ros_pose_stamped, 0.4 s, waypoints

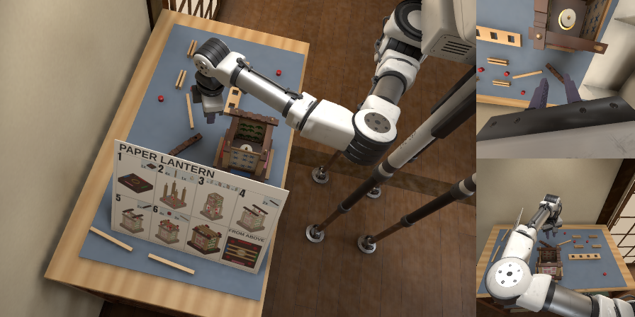R 685 223 1004, 0 0 -100, -39 92 0, 30. Base. Camera 575 753 1852, 1 -44 -90, -97 -21 10
pose: {position: {x: 0.6851, y: 0.2232, z: 1.0035}, orientation: {x: 0.198, y: -0.980, z: 0.002, w: 0.000}}
gripper: {position: 0.0304}
base: {forward: 0.0000, left: 0.0000, turn_left: 0.000}

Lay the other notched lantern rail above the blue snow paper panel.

pose: {position: {x: 0.7519, y: 0.2448, z: 0.9073}, orientation: {x: 0.365, y: -0.931, z: 0.002, w: -0.001}}
base: {forward: -0.0001, left: 0.0000, turn_left: 0.000}
